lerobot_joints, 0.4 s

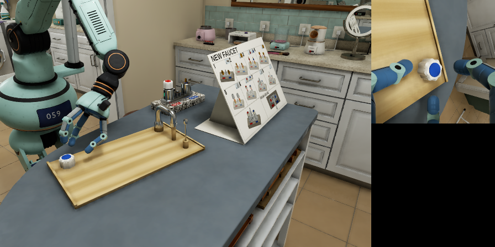R joints -1 36 102 115 -51 14, 502 -169 906, 7 -71 -71, -81 -46 37, 60, tips 0 -38 147, 33 19 147, -33 19 147. Torso joints 266. Camera 1140 -494 1292, -55 70 -45, 79 62 0
{"j1.pos": -0.9, "j2.pos": 36.1, "j3.pos": 102.2, "j4.pos": 115.2, "j5.pos": -51.5, "j6.pos": 13.9, "grip.pos": 42, "thumb_x.pos": 0.0, "thumb_y.pos": -38.0, "thumb_z.pos": 147.2, "index_x.pos": 32.9, "index_y.pos": 19.1, "index_z.pos": 146.6, "middle_x.pos": -32.7, "middle_y.pos": 19.2, "middle_z.pos": 146.8, "t1.pos": 266.3}

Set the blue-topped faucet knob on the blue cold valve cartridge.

{"j1.pos": -0.4, "j2.pos": 36.7, "j3.pos": 101.7, "j4.pos": 115.3, "j5.pos": -51.4, "j6.pos": 14.1, "grip.pos": 42, "thumb_x.pos": 0.0, "thumb_y.pos": -37.9, "thumb_z.pos": 147.2, "index_x.pos": 32.5, "index_y.pos": 19.0, "index_z.pos": 146.5, "middle_x.pos": -32.6, "middle_y.pos": 19.2, "middle_z.pos": 146.8, "t1.pos": 266.3}
